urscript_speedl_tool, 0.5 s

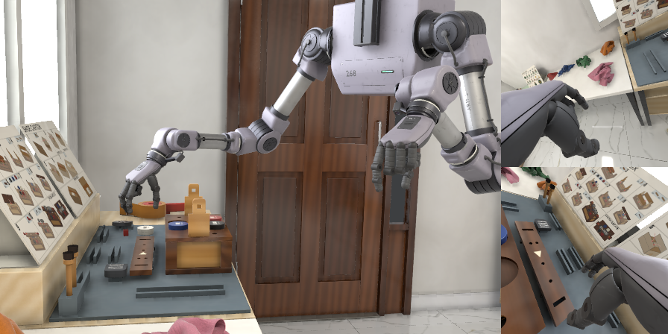R -318 304 1505, 2 100 1, -76 2 -65, 75, tips 15 2 124, 25 92 125, 5 92 125, -11 40 66, -27 37 59. L 285 144 990, 0 100 0, 77 0 63, 38, tips 15 -10 124, 24 -82 125, 5 -44 74, -11 -40 66, -27 -38 59. Base. Camera 438, 0 12 99, 100 -2 0

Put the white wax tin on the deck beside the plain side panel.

speedl(in_tool([-0.191, -0.099, 0.076, -0.02, 0.01, 0.03]), a=5) # right
rq_move(56) # right
set_thumb([0.000, 0.000, 0.000]) # right
set_index([0.000, 0.000, 0.000]) # right
set_middle([0.000, 0.000, 0.000]) # right
set_ring([0.000, 0.000, 0.000]) # right
set_little([0.000, 0.000, 0.000]) # right
speedl(in_tool([0.000, 0.000, 0.000, 0.00, 0.00, 0.00]), a=5) # left
rq_move(154) # left
set_thumb([0.000, 0.000, 0.000]) # left
set_index([0.000, 0.000, 0.000]) # left
set_middle([0.000, 0.000, 0.000]) # left
set_ring([0.000, 0.000, 0.000]) # left
set_little([0.000, 0.000, 0.000]) # left
set_base([0.000, 0.000, 0.000])
